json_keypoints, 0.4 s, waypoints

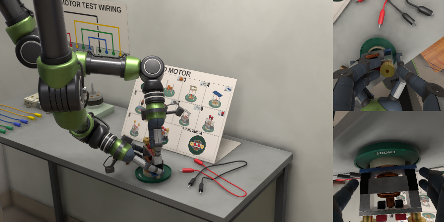R 433 -79 46, 79 -18 -59, 22 98 0, 107, tips 0 -63 145, 12 61 146, -12 61 146. L 432 -119 115, 3 5 -100, -52 -86 -6, 27, tips 0 23 145, 12 -22 147, -12 -22 147. Base. Camera -417 -1299 855, 55 73 -39, 79 -61 -4
{"right": {"points": [338.8, -57.7, 117.0, 419.3, -141.0, 46.3, 447.1, -17.4, 46.0], "thumb": [0.0, -62.5, 145.2], "index": [11.5, 61.2, 146.4], "middle": [-11.5, 61.4, 146.2]}, "left": {"points": [428.5, -124.8, 235.1, 419.7, -139.0, 114.0, 444.1, -98.4, 116.7], "thumb": [0.0, 22.7, 145.1], "index": [11.5, -21.7, 146.6], "middle": [-11.5, -21.8, 146.6]}, "base": [0.0, 0.0, 0.000]}

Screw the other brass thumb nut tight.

{"right": {"points": [333.8, -56.0, 120.4, 414.2, -139.7, 49.6, 442.2, -15.2, 49.3], "thumb": [0.0, -63.0, 145.1], "index": [11.5, 61.8, 146.3], "middle": [-11.5, 61.4, 145.9]}, "left": {"points": [422.8, -117.0, 263.8, 418.3, -135.6, 142.9, 442.1, -94.4, 145.1], "thumb": [0.0, 22.5, 145.2], "index": [11.5, -22.3, 146.6], "middle": [-11.5, -21.9, 146.5]}}
